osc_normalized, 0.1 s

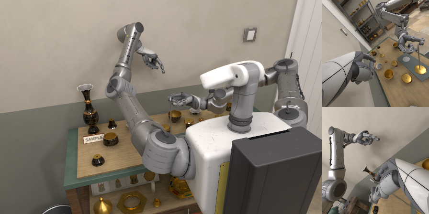R 526 64 1046, -17 99 0, 99 17 0, 12, tips 16 31 122, 18 72 124, 7 47 78, -11 44 70. L 738 109 1131, 0 0 -100, 5 100 0, 0, tips 27 -85 102, 31 -118 131, 6 -43 71, -11 -41 63. Base. Camera -466 381 1593, 85 -23 -48, -27 -96 -3

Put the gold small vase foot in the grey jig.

[0.001, -0.013, 0.000, 0.000, 0.000, 0.000, 0.76, 0.000, 0.000, 0.000, 0.000, 0.000, 0.000, 0.000, 0.002, 0.008, 0.000, 0.000, 0.000, 0.000, 0.000, 0.000, 0.000, 0.000, 0.000, 1.00, 0.000, 0.000, 0.000, 0.000, 0.000, 0.000, 0.000, 0.000, 0.000, 0.000, 0.000, 0.000, 0.000, 0.000, 0.000]
